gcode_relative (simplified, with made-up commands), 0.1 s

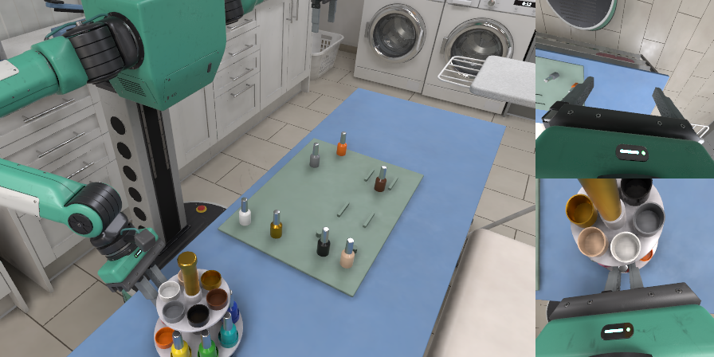R 477 -523 82, 48 8 -87, 17 -99 0, 15. L 338 421 310, 1 0 -100, 0 100 0, 110. Base. Camera 881 -823 721, -41 68 -61, 85 52 1

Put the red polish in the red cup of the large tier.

T1 G91 G1 X0.7 Y-0.1 Z-1.5 A-0.1 B1.0 C0.0 S0.3
